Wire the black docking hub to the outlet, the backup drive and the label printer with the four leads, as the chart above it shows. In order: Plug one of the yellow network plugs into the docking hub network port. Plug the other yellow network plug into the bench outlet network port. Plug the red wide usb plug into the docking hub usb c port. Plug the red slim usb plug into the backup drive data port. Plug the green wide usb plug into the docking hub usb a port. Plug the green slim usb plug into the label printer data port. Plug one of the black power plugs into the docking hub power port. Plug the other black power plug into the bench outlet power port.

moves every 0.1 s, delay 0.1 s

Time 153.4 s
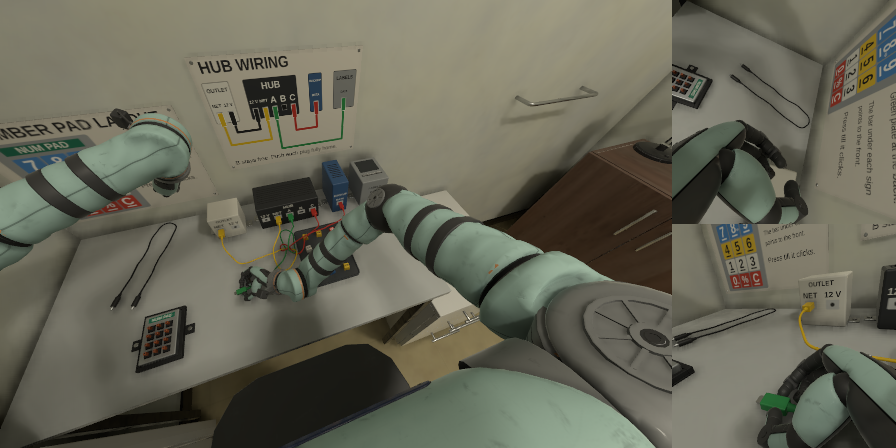C551 R437654313429560464454499589008t515521591i516545592m505537562e527576320 L411586354480545587548427548008t515476591i515446591m505464562e389557271 E481548

Rt501514494i502490492m500500497
Rt501514494i503488492
Rm500500497
R501496499i503487491
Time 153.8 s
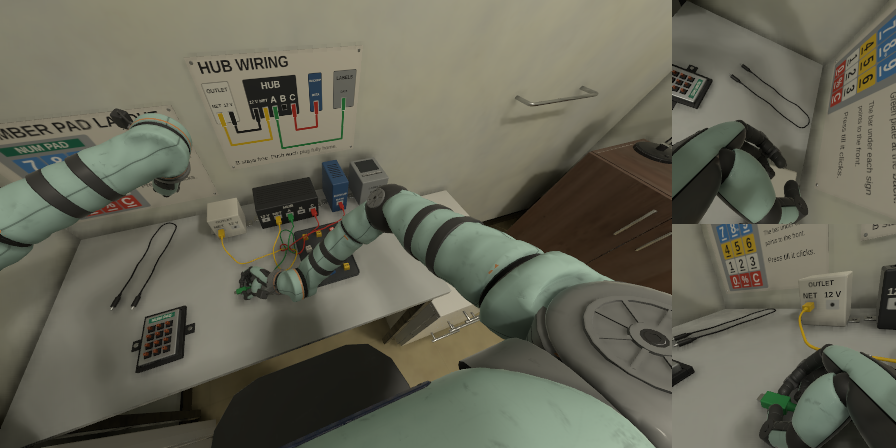C551 R437654312429560464454499589005t515524591i515546592m505537560e527576320 L411586354480545587548427548008t515476591i515446591m505464562e389557271 E481548

R501492499t500512493m500500497
R501488500t500510494i503488492
R501486499t500511495i502488494m500500497
R501485499t500509496i502490495
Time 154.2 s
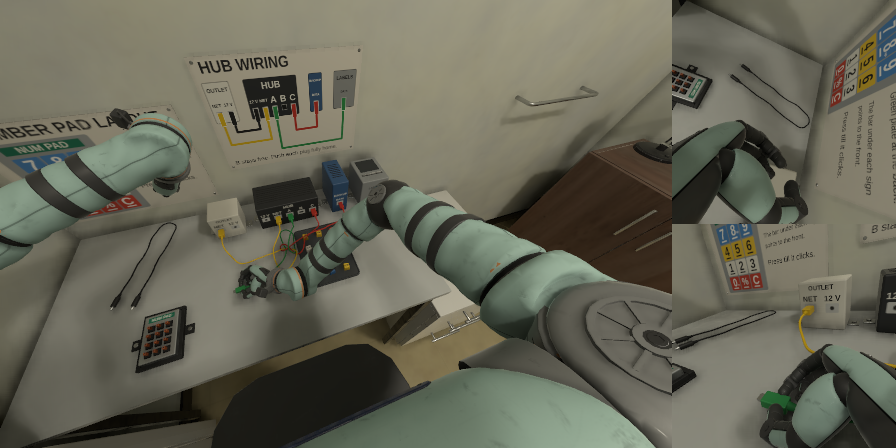C551 R437651312429560464455500589005t515525591i515547592m505537557e527573322 L411586354480545587548427548008t515476591i515446591m505464562e389557271 E481548

R501487499t500507497i502491496m500500498
R501491499i501491495m500500498
Rm500500498
Rt501507497m500500498
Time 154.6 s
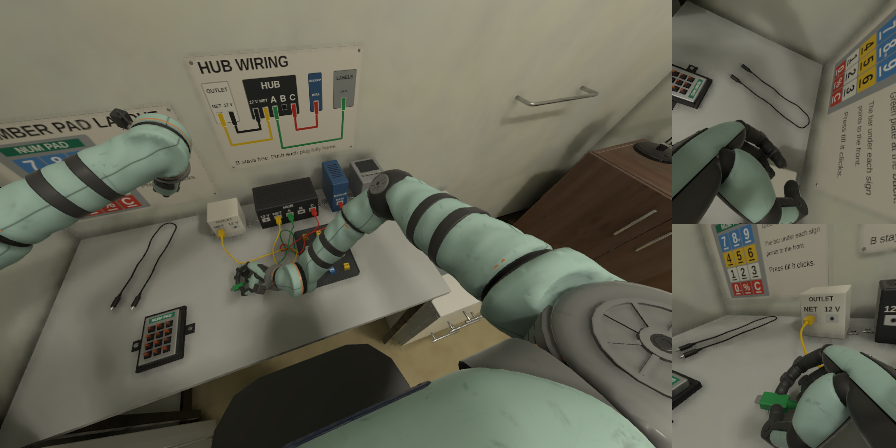C551 R437647312429560464454500589004t514525591i518546593m505538554e527570323 L411586354480545587548427548008t515476591i515446591m505464562e389557271 E481548

hold
R501498500
R503492504
R505485509
